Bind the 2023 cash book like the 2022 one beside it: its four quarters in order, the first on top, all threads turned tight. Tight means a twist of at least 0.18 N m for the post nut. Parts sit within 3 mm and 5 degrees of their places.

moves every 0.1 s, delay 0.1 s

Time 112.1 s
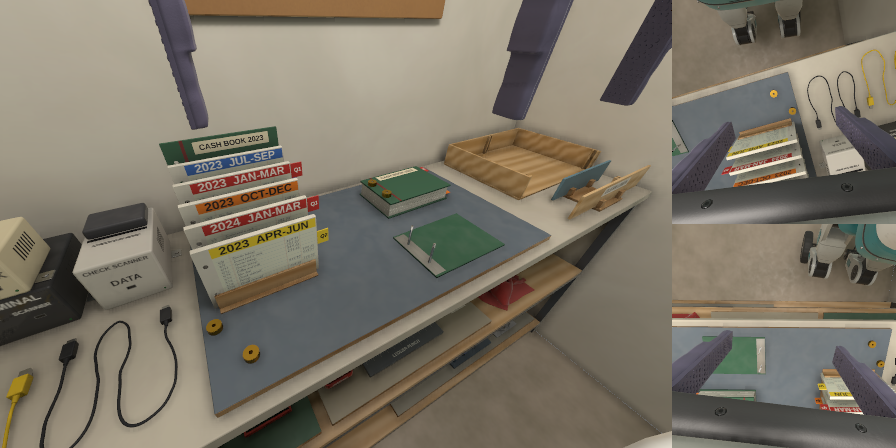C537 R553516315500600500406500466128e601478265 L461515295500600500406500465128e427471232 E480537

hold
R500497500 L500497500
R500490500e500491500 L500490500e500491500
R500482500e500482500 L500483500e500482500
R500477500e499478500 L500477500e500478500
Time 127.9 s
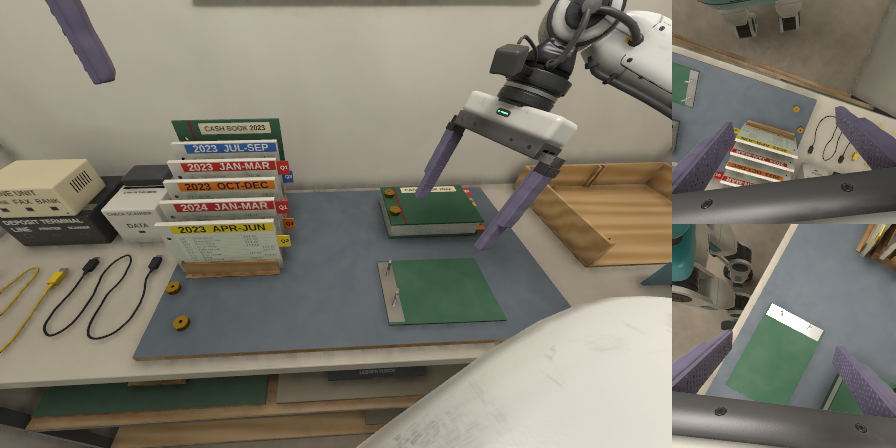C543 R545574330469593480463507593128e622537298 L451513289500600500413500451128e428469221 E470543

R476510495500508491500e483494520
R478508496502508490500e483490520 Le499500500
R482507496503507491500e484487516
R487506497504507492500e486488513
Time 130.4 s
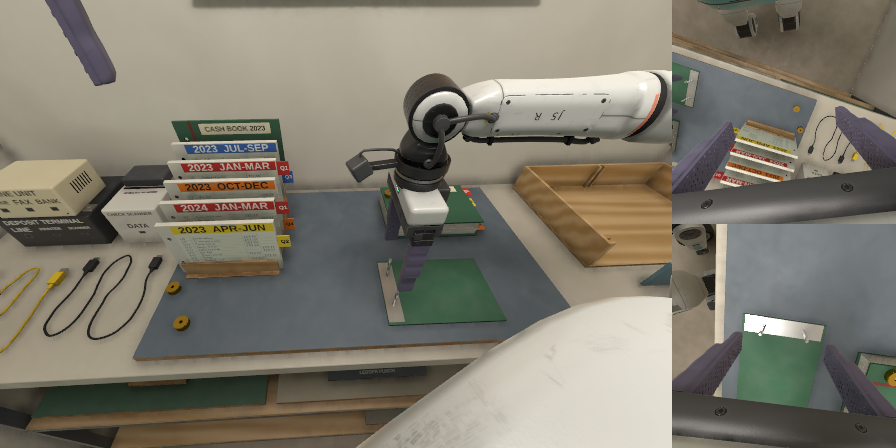C543 R530597328500600500496500600104e604527318 L451513289500600500413500451128e428469221 E470543

hold
hold
R500511500500500500497
R500523499500500500494
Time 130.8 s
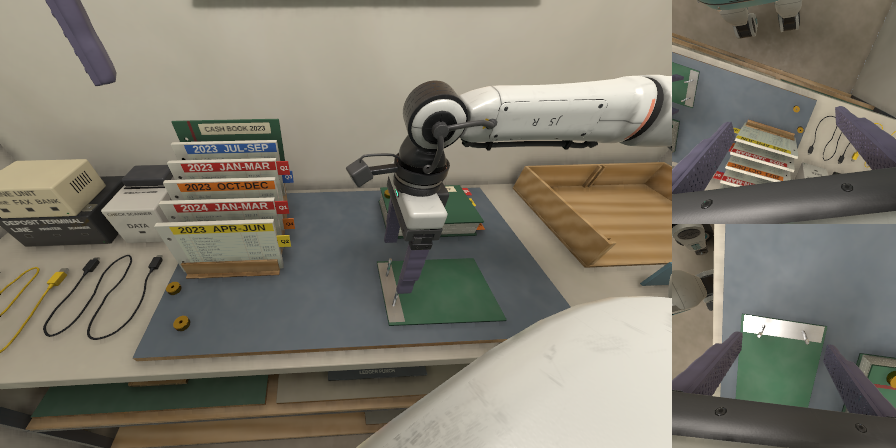C543 R530599328500600500496500600104e604527318 L451513289500600500413500451128e428469221 E470543

R501530499
R500531500
R500528500
R500522500
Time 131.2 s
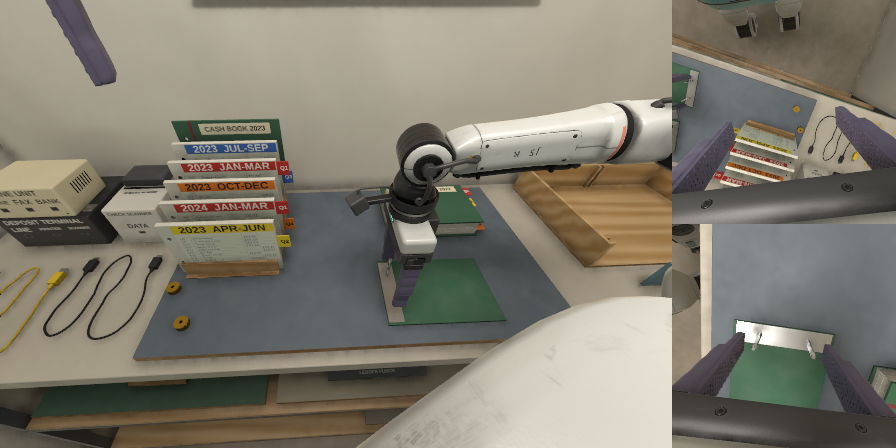C543 R530612328501600500496501600098e603531319 L451513289500600500413500451128e428469221 E470543

R500512500
hold
hold
R500500500500500500460
R500500500500500500460
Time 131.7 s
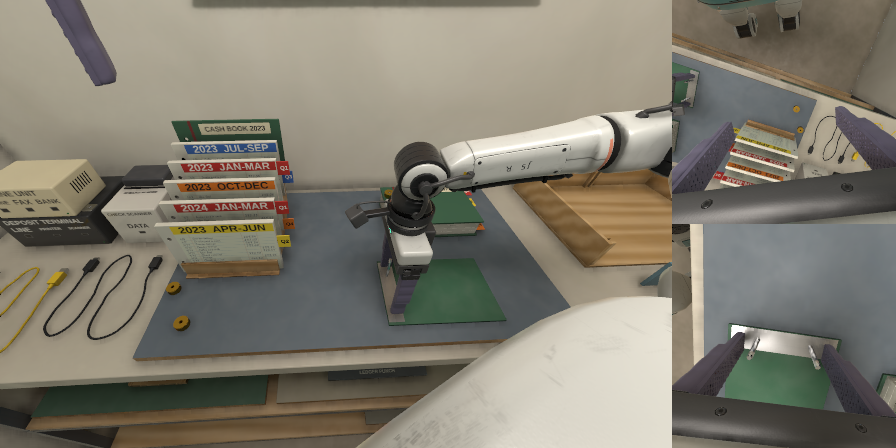C543 R530616328500600500496500600098e603533319 L451513289500600500413500451128e428469221 E470543

R500500500500500500460
hold
R500500500500500500460
R500500500500500500490
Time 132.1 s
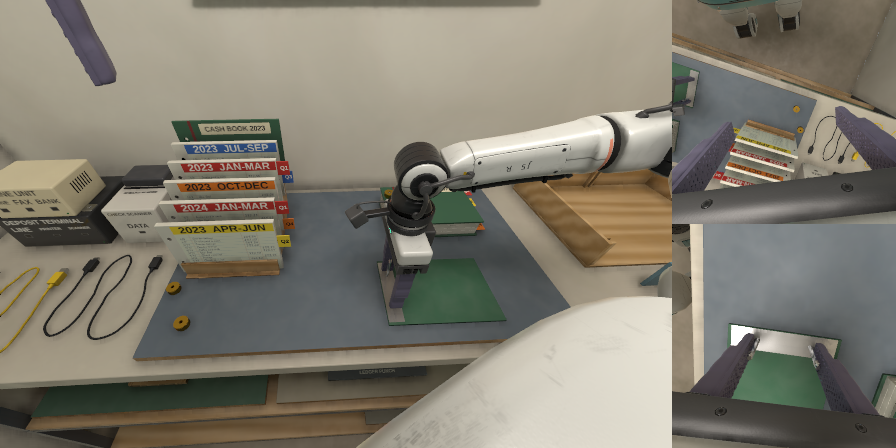C543 R530616328500600500496500600075e603533319 L451513289500600500413500451128e428469221 E470543

R500500500500500500490
R500500500500500500490
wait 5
R497491499
R493483499e497490502
R486482497
R477485495
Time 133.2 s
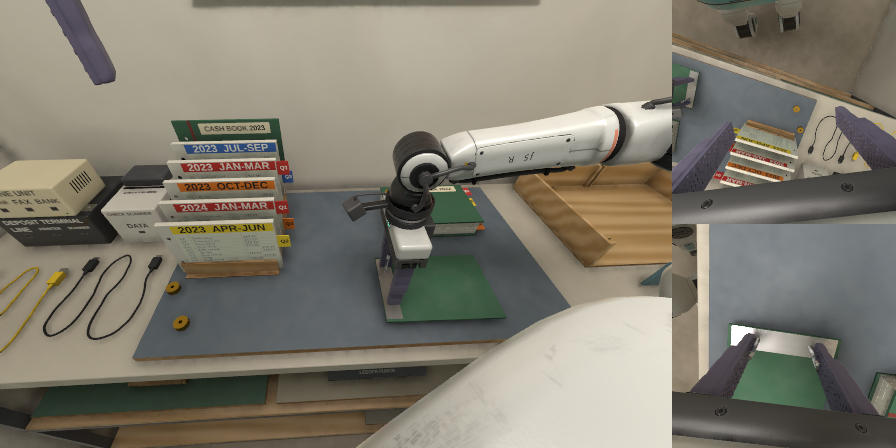C543 R528612327499600500496500600075e602531320 L451513289500600500413500451128e428469221 E470543

R467490493
R460496492
R457500491
R459502491
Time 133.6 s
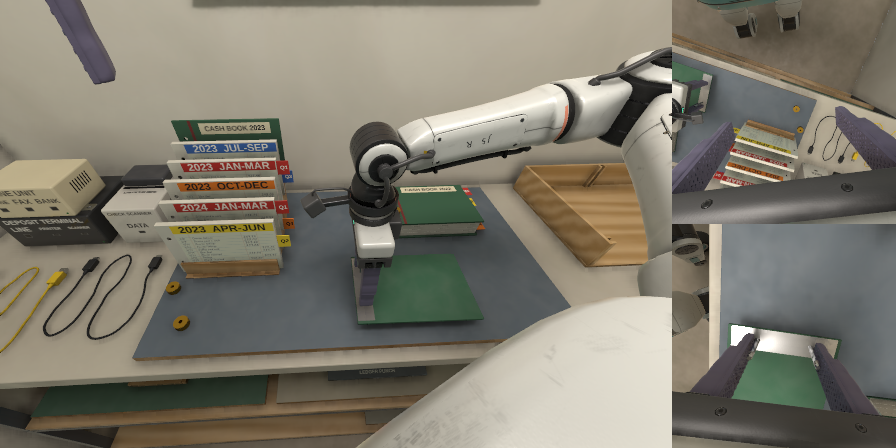C543 R512609324500600500496500600075e588526327 L451513289500600500413500451128e428469221 E470543

R467508493e464498511
R476514495e472500507
R487516497
R494514499500499500523
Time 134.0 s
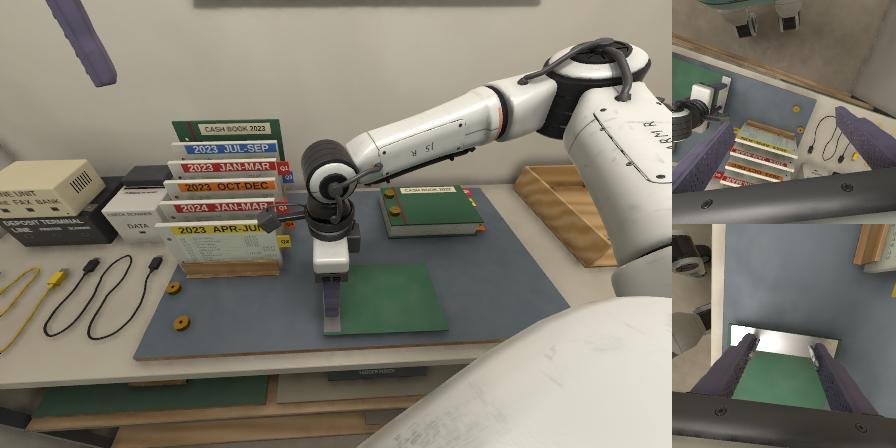C543 R499613321500600500496500600075e572526332 L451513289500600500413500451128e428468221 E470543

R498508500
hold
hold
hold
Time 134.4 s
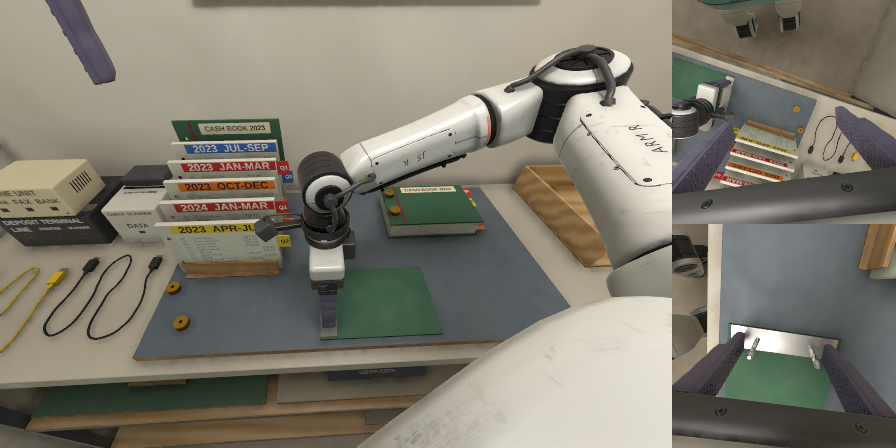C543 R498616321500600500495500600098e569527333 L451513289500600500413500451128e428469221 E470543

hold
R500489500
R500476500
R500463500
R500455500500500500495
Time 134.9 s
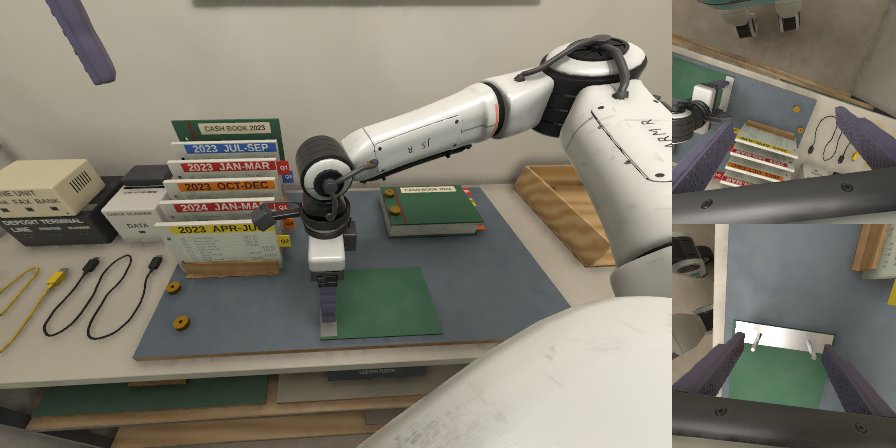C543 R498609321500600500495500600098e570525332 L451513289500600500413500451128e428469221 E470543

R500456503500500503500
R499462508500500508489
R499475514499500514500e534500490
R498486519499500519490
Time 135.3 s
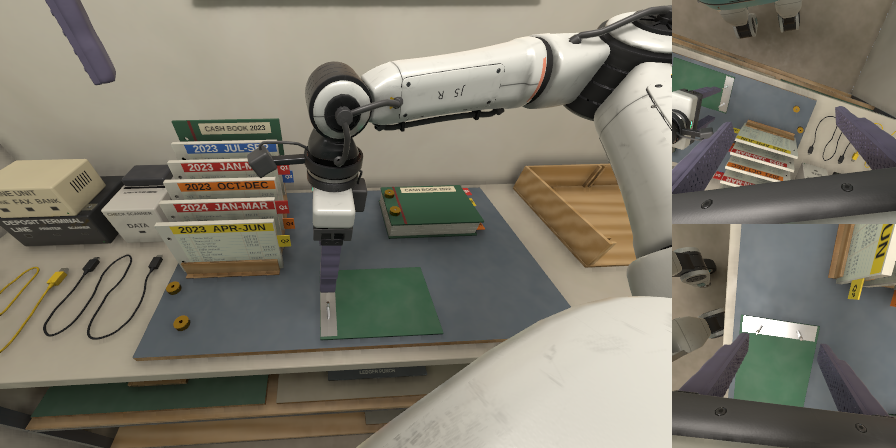C543 R498591324491600500495500600087e577519330 L451513289500600500413500451128e428469221 E470543

R496493523499500523500
R496496525498500526490
R497496526498500528500
R497494527499500528490
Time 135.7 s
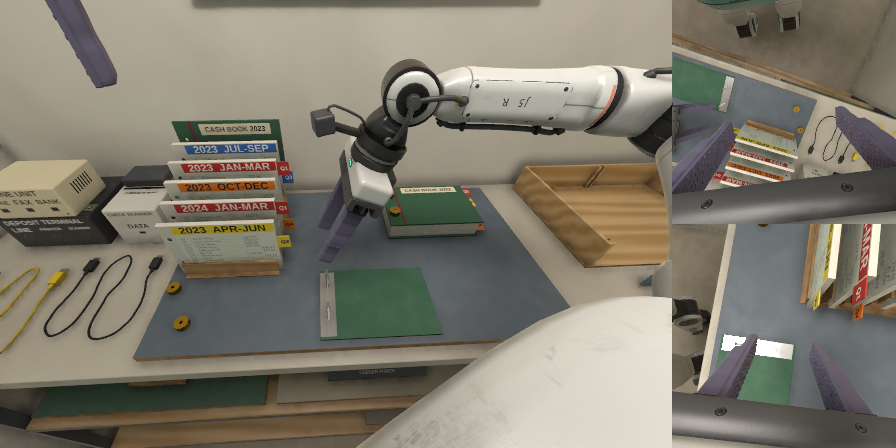C543 R496588334456590497495501600067e597528322 L451514289500600500413500451128e428469221 E470543

R497493527499500528500
R498493526498500528490
R499493526498500527500
R499491527499500527490
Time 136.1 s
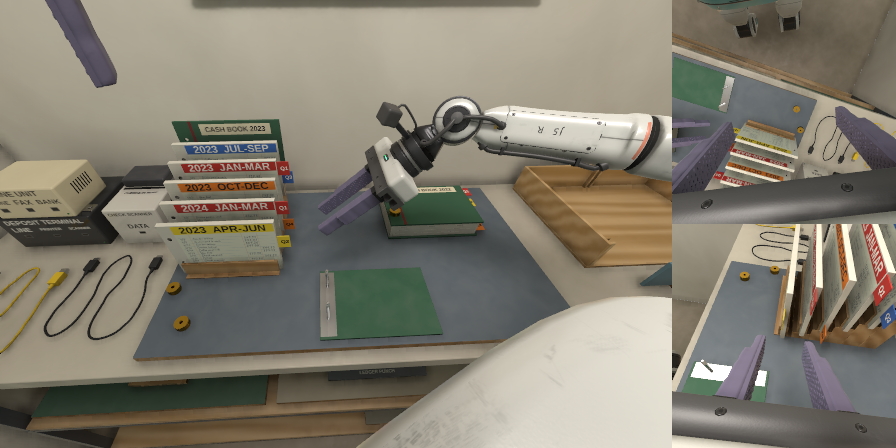C543 R496585346422563495495501600047e612537312 L451514289500600500413500451128e428469221 E470543

R500491527500500528500
R500491527500500528494
R496493525499501525500
R491496521499501522495
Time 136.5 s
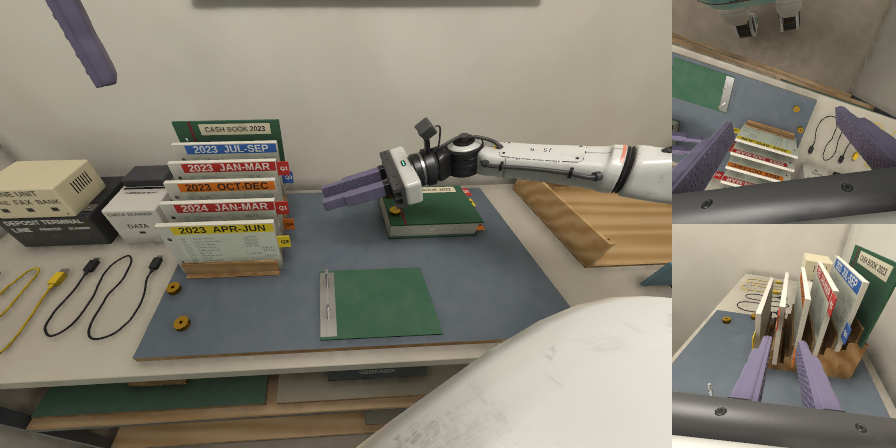C543 R496582358404527495495501600031e613543310 L451514289500600500413500451128e428469221 E470543

R481504514500500517500
R473511508500500511500
R474512503500501506500
R480509500
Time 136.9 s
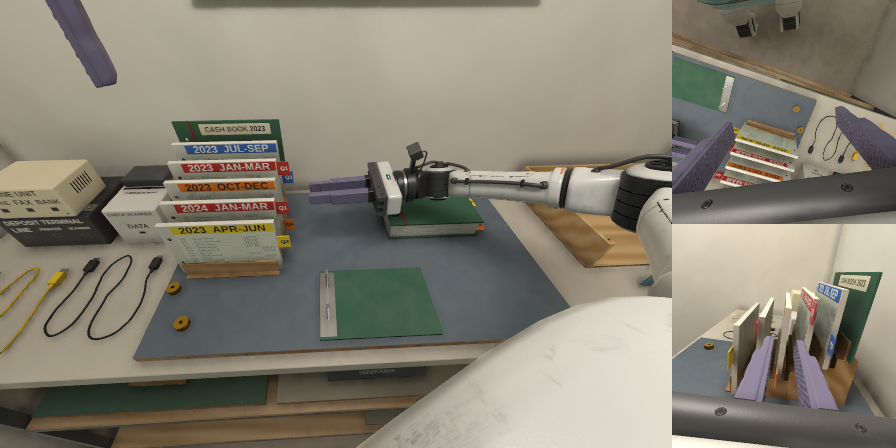C543 R487585363400505495495500600026e604552317 L451514289500600500413500451128e428469221 E470543

R489505499
hold
R500500500
hold
R499500500
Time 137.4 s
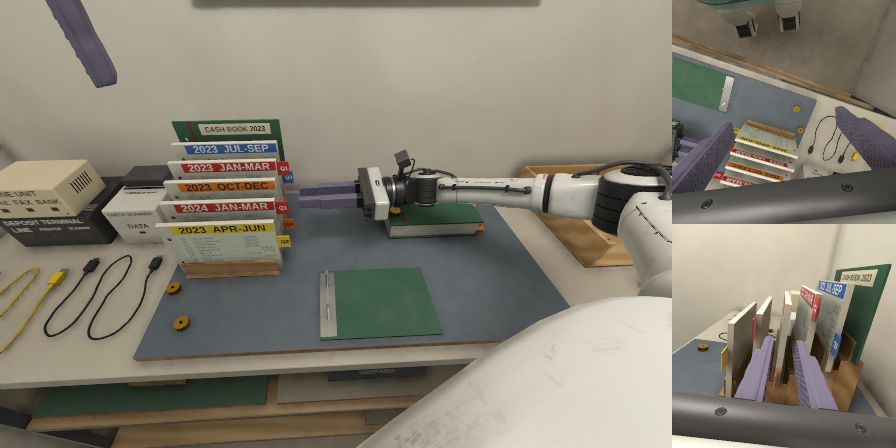C543 R483587363400504496496500600026e601555319 L451514289500600500413500451128e428469221 E470543

R492500499
R484501499
R477501499
R474502499
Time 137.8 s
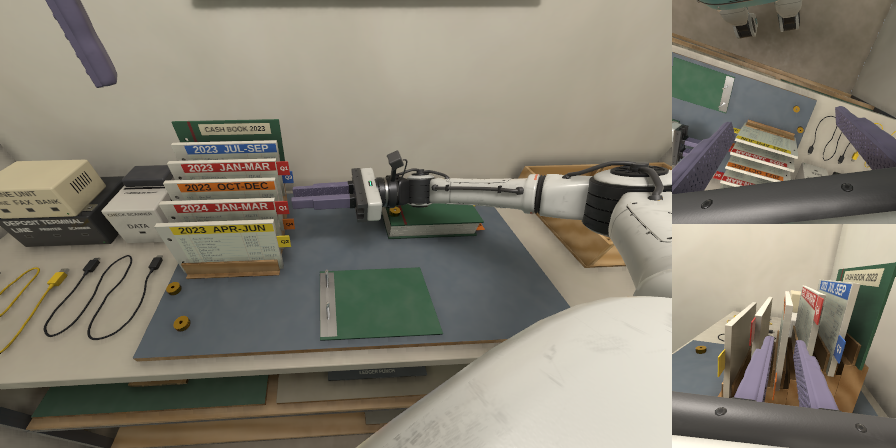C543 R478587363400504496496500600026e599556320 L451514289500600500413500451128e428469221 E470543

R474502499
R477501499
R481501499
R485501499
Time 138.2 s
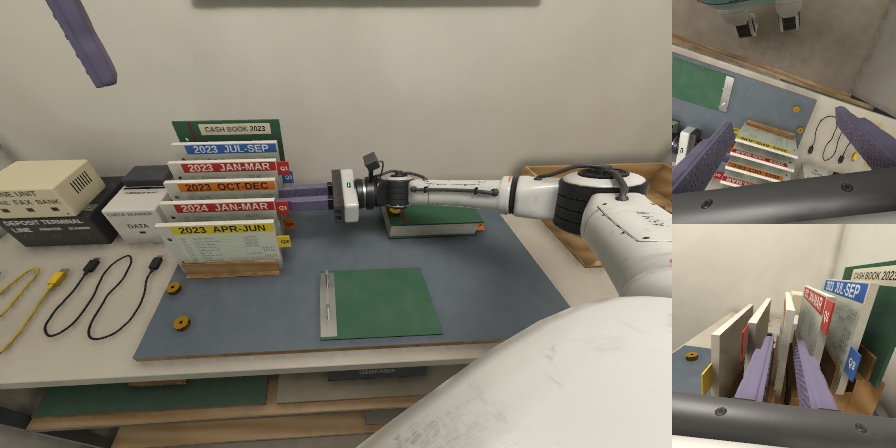C543 R467587362400504495495500600026e592559323 L451514289500600500413500451128e428469221 E470543

R491500500
hold
hold
R501501500500500500474
hold
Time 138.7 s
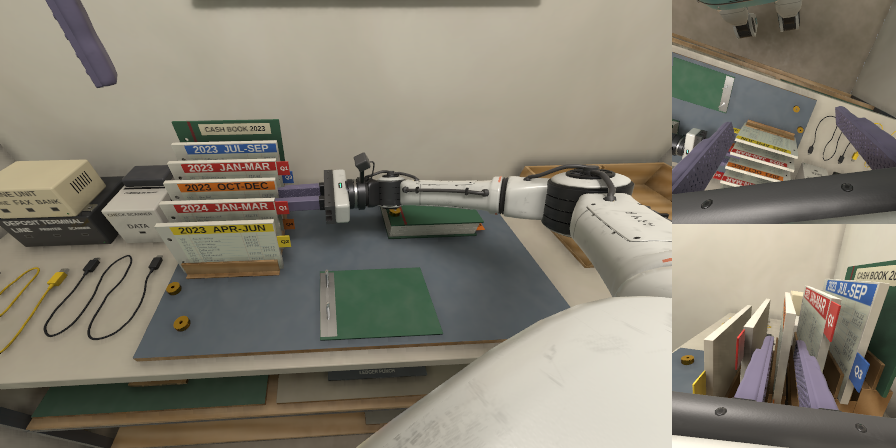C543 R464588362400504496496500600026e589560324 L451514289500600500413500451128e428469221 E470543

R500500500
hold
hold
hold
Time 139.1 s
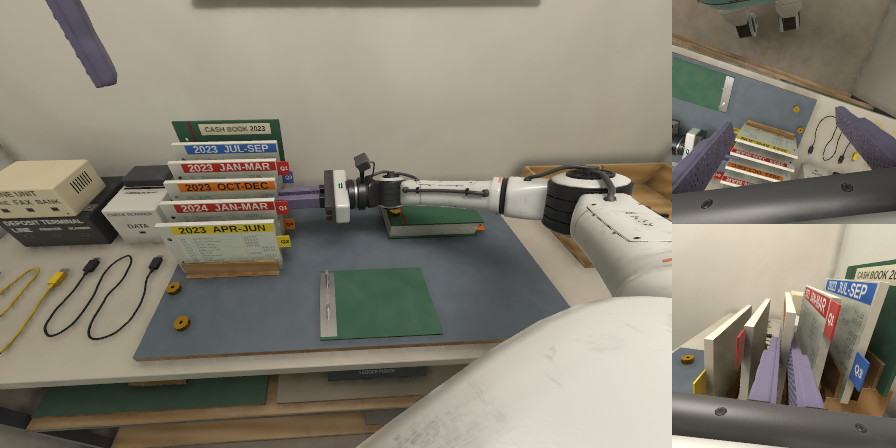C543 R464588362400504496496500600010e589560324 L451514289500600500413500451128e428469221 E470543

hold
hold
R508492500
R517483500
R527476501
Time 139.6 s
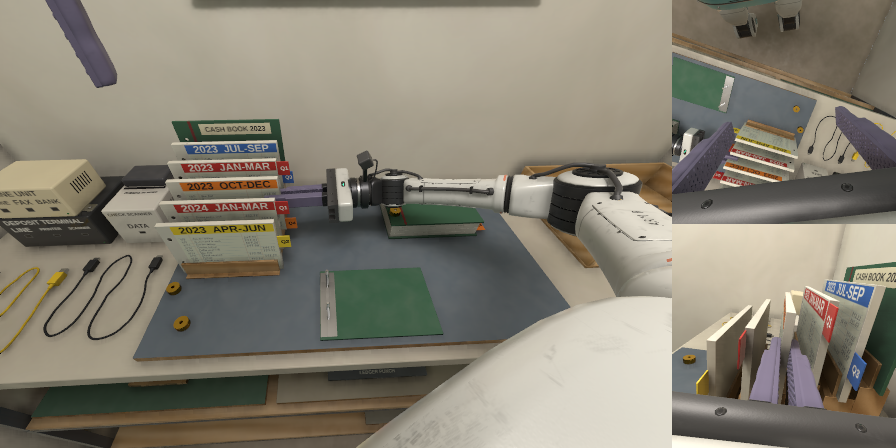C543 R466586362400505496496500600010e591559324 L451514289500600500413500451128e428469221 E470543

R535475502
R543482502e527484486
R549490502e528484483
R552496503
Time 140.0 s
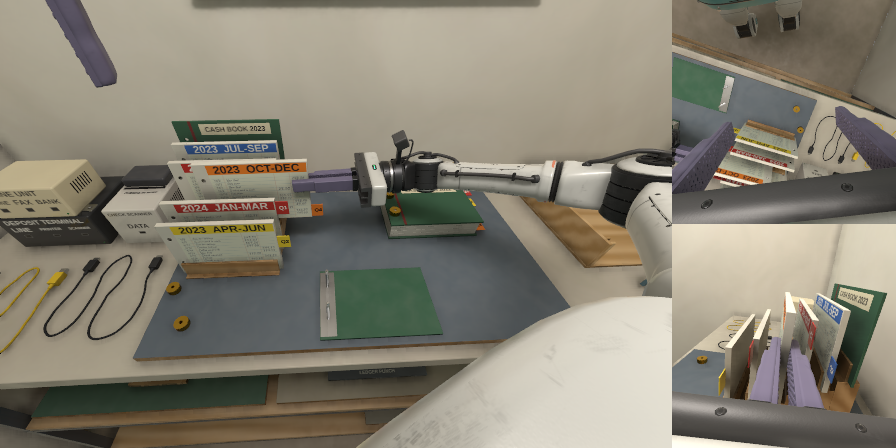C543 R483577363400505496496500600010e602551319 L451513289500600500413500451128e428469221 E470543

R553497503
R553498503
R552499502
R550499501498500500500
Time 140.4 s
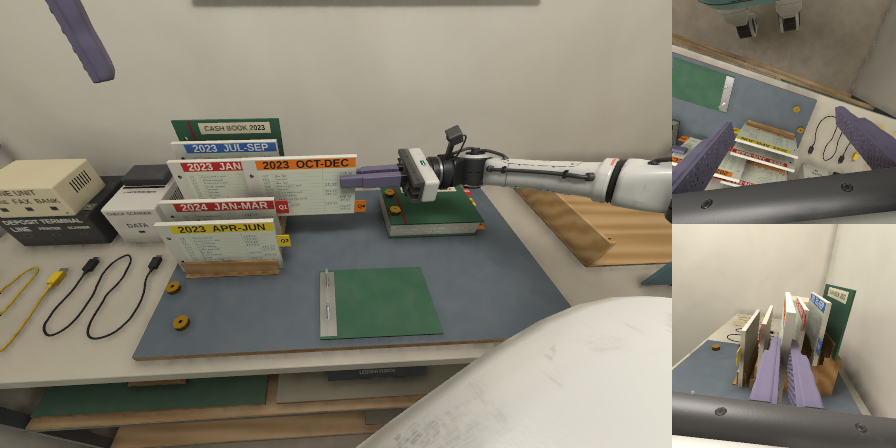C543 R507576364400505496496500600010e613546310 L451513289500600500413500451128e428469221 E470543

R545499499495500500500
R534500494490501500500
R522502489485502499500
R513503483480501498500
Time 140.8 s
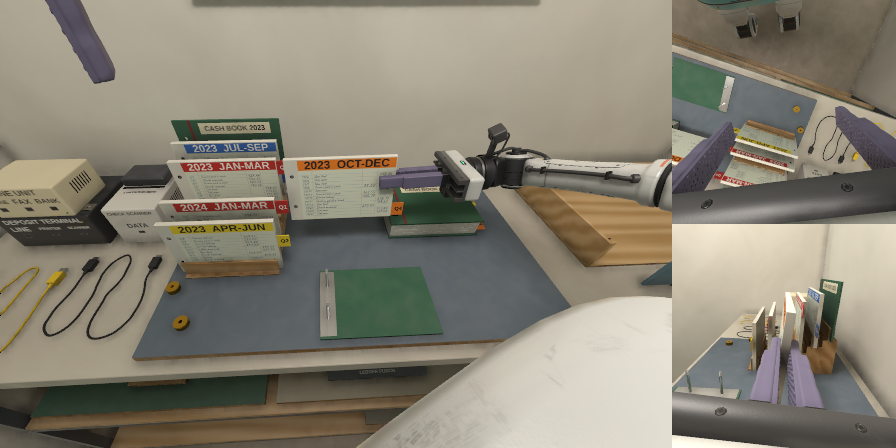C543 R524576362400506496497512599010e619543303 L451513289500600500413500451128e428469221 E470543

R509503481476501498500
R509503480475502498500
R509504480475502498500
R509504480476502498500
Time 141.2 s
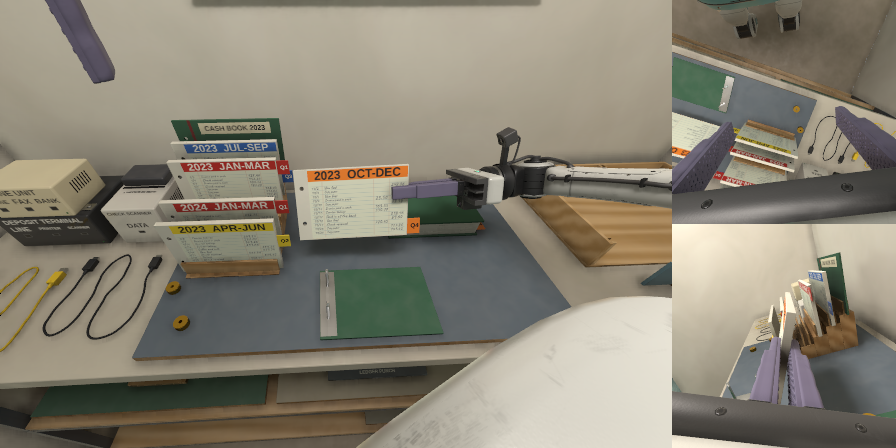C543 R529578354400509496501546589010e624539296 L451513289500600500413500451128e428469221 E470543

R508503480476502497500
R508503479475502497500
R508503479475501498500
R509503479475501498500
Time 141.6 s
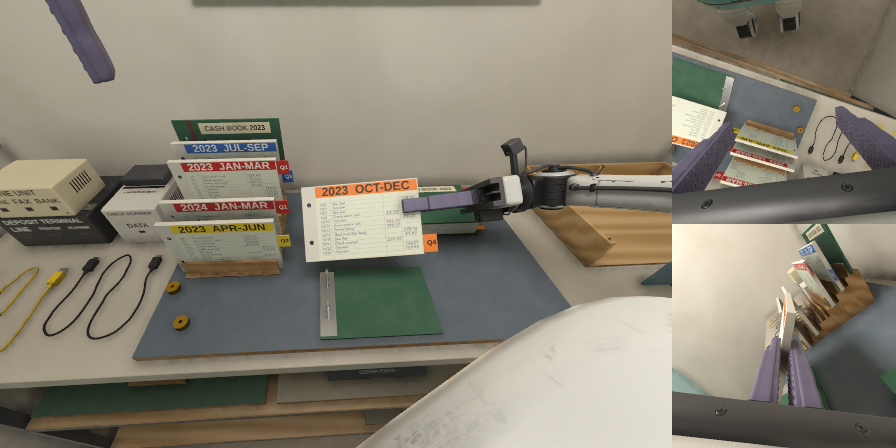C543 R533580345401512496507576565010e627534289 L451513289500600500413500451128e428469221 E470543

R509503480476502498500
R509503480476502498500
R508504479475502497500
R508505480477502497500
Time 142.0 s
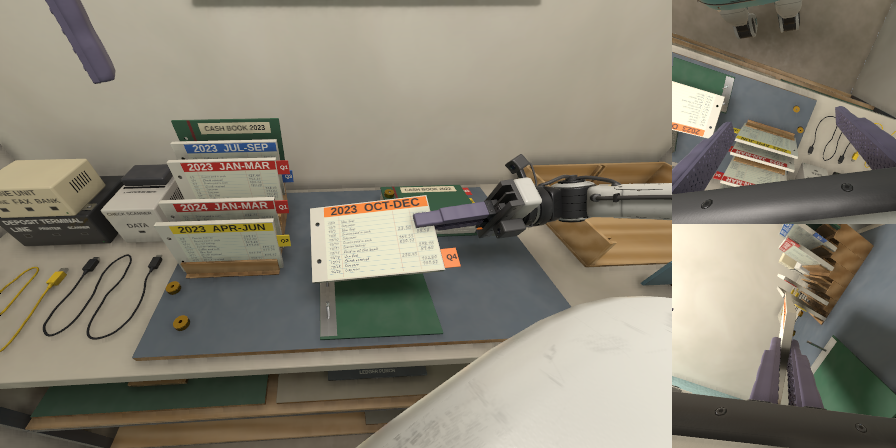C543 R537581336401515494512594532010e629530284 L451513289500600500413500451128e428469221 E470543

R507508483479501498500e502497494
R505517487484501499500
R504526491490501500500
R502527495494500500500
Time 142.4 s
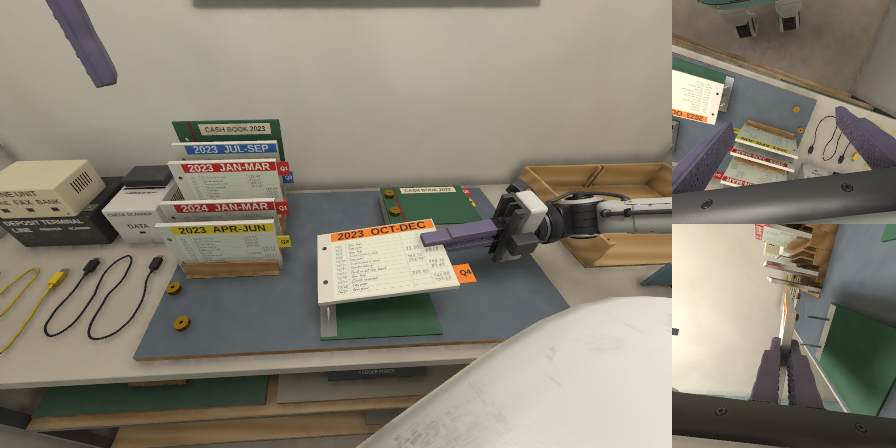C543 R539588329402516492516599504010e629528282 L451514289500600500413500451128e428469221 E470543

R500521499
R500511500
R500503500
hold
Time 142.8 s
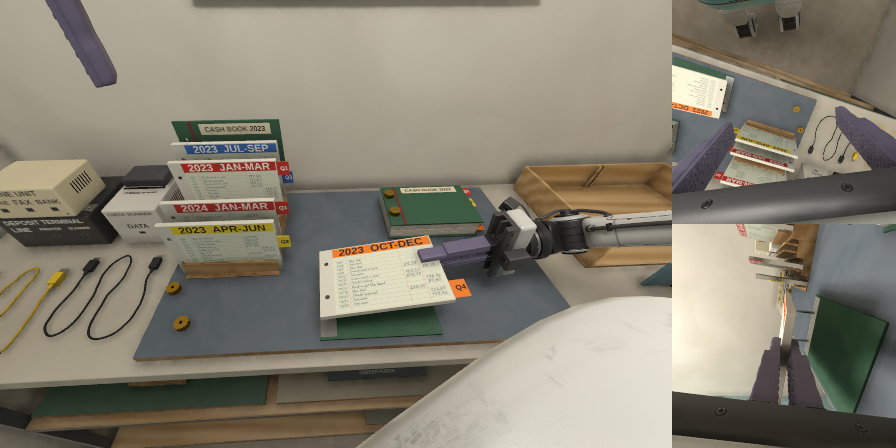C543 R540596328402516491516599501010e628531286 L451514289500600500413500451128e428469221 E470543

hold
R500502499
R499506498
R499508498
R500509499
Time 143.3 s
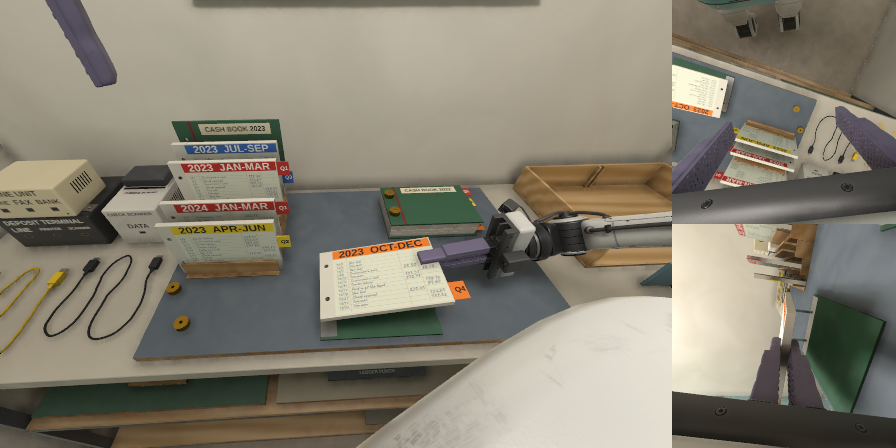C543 R540597328402516491516599501010e628532287 L451514289500600500413500451128e428469221 E470543

R500508500
R500507500
R500504500500500501500
hold
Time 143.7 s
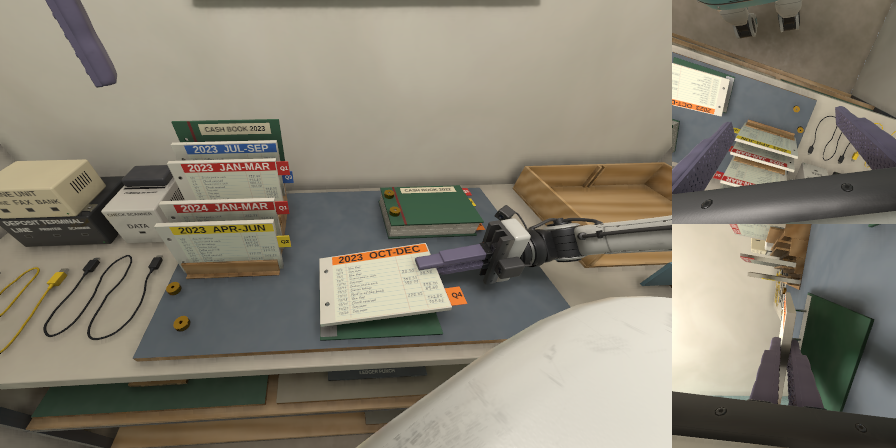C543 R540601328402516491516599501010e627534289 L451514289500600500413500451128e428469221 E470543

hold
R500499500500500500540
R500499500500500501540
R500499500500500501540
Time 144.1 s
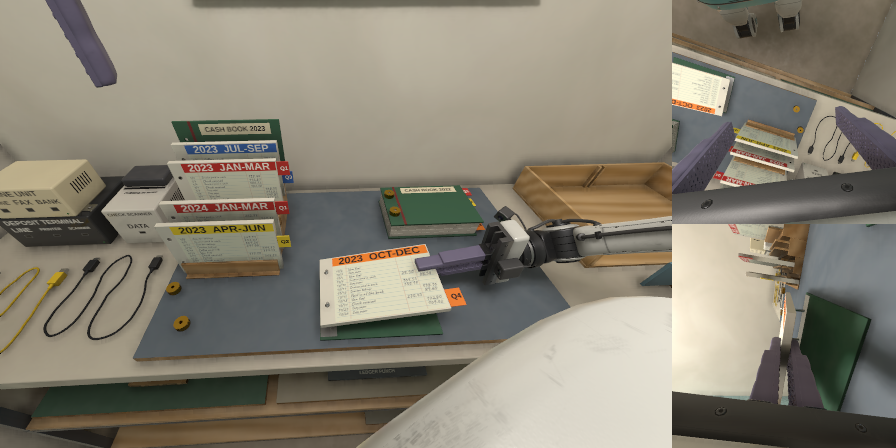C543 R540602328402517491517599501010e627534289 L451514289500600500413500451128e428469221 E470543

R500500500500500501540
R500499500500500501540
R500500500499500500540
R500500500500500500540
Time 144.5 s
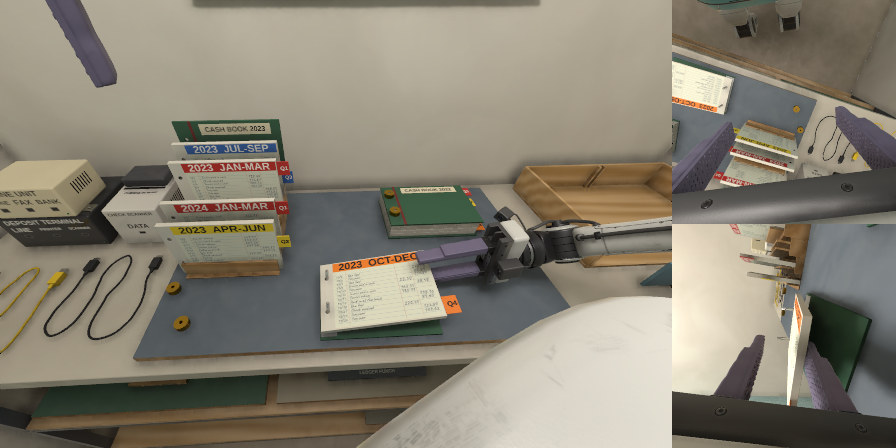C543 R540601328402516491516599501054e627534289 L451514289500600500413500451128e428469221 E470543

R500500499500500500540
R500499499500500501534
hold
R502500500500500500500
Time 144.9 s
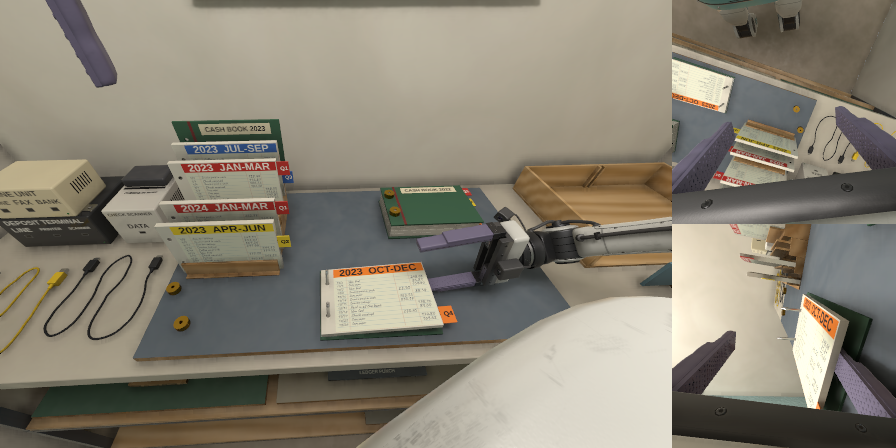C543 R539601327402515491515599501120e627534289 L451514289500600500413500451128e428469221 E470543

R508500501
R515500502
R518500503
R516500502
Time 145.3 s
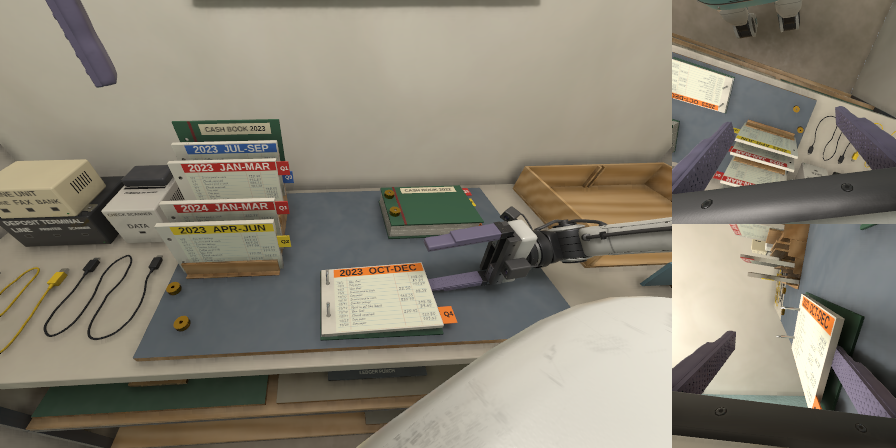C543 R544601328402516491516599501120e627534289 L451514289500600500413500451128e428469221 E470543

R510500501
hold
hold
hold
R500490500500500500488
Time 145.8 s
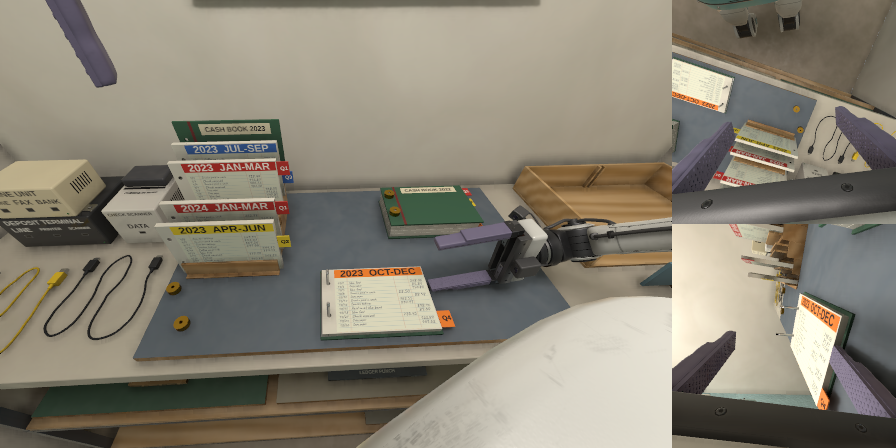C543 R547601328402516491516599501120e627533288 L451514289500600500413500451128e428469221 E470543

R500478500500500500468
R499465501
R497457502501500500460
R493457507506500501472
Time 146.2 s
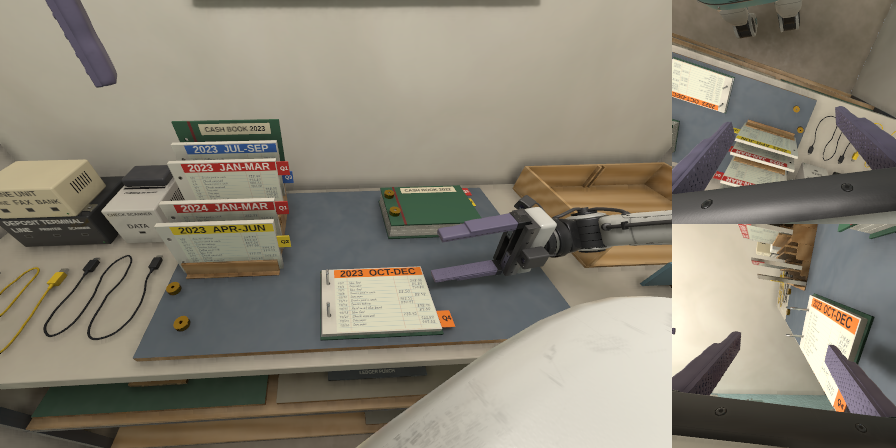C543 R547592329402516491516599501097e629529283 L451514289500600500413500451128e428469221 E470543

R487462514511499502475
R480474522517499503500
R474486528522499504496
R471494531525498505500
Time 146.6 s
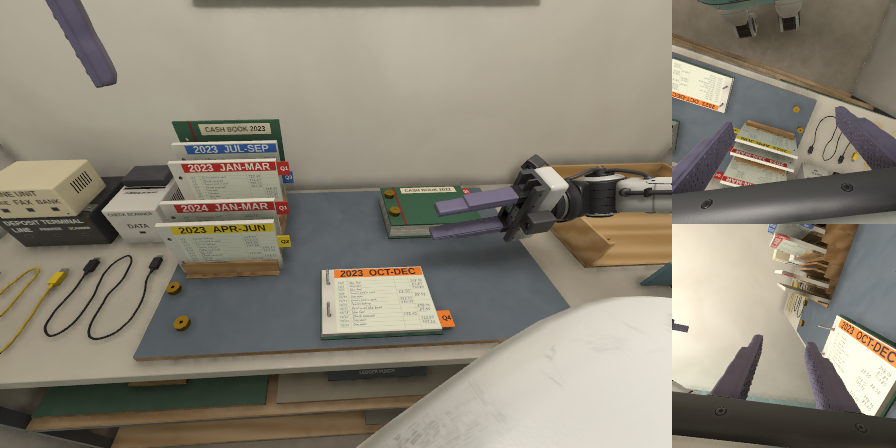C543 R542576335401515493514597517054e630526280 L451514289500600500413500451128e428469221 E470543

R470497532526498505495
R470498533526499504500
R470499532526500504496
R470499532526500504500
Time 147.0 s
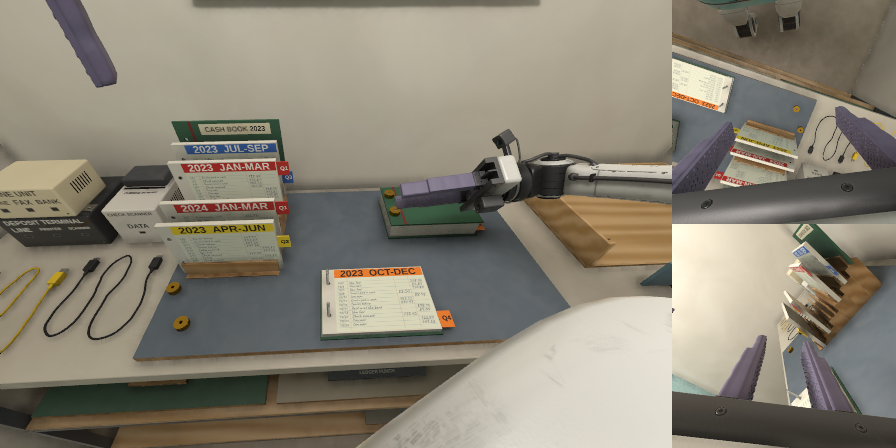C543 R528574349401511495507584554045e626535291 L451514289500600500413500451128e428469221 E470543

R470499532526499504496
R470499532526499504500
R470499532526499504495
R470498532526499504500
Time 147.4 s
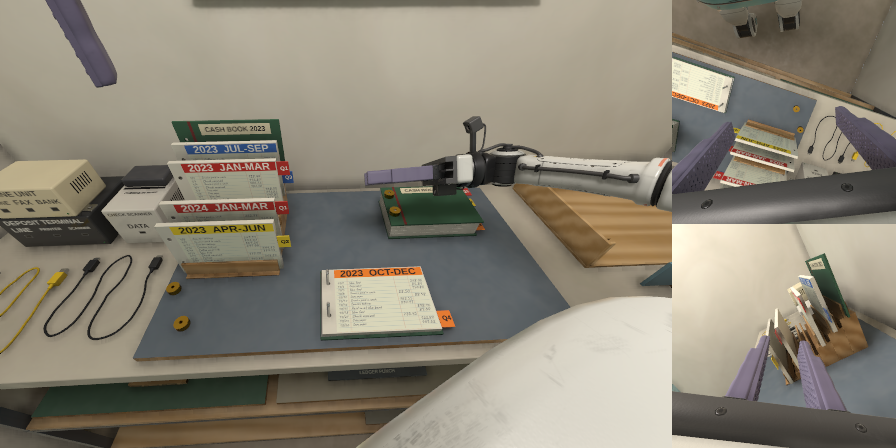C543 R515574363400507496501556583037e618544304 L451514289500600500413500451128e428469221 E470543

R470499531525500504497e471516527
R467500530525500504500e467515527
R463502528523499503500e463515525
R460505520517500502500e465514521
